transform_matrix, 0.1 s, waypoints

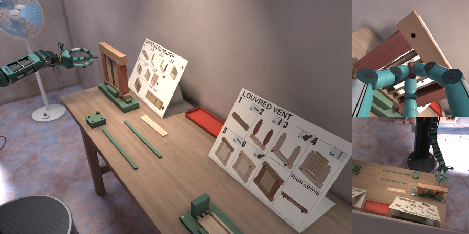R 616 -32 234, 91 -39 -15, -30 -86 41, 9, tips 0 -11 151, 12 7 152, -11 6 152. Base. Camera -231 -1141 737, 69 48 -55, 56 -83 -1
matrix: 0.285 -0.302 0.910 0.616 0.329 -0.861 -0.389 -0.032 0.900 0.410 -0.145 0.234; gripper: 0.009; thumb: 0.000 -0.011 0.151; index: 0.012 0.007 0.152; middle: -0.011 0.006 0.152
base: 0.000 0.000 0.000

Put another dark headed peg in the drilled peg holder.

matrix: 0.396 -0.325 0.859 0.600 0.197 -0.884 -0.425 -0.053 0.897 0.338 -0.286 0.217; gripper: 0.029; thumb: 0.000 0.014 0.134; index: -0.024 -0.013 0.120; middle: 0.025 -0.012 0.121
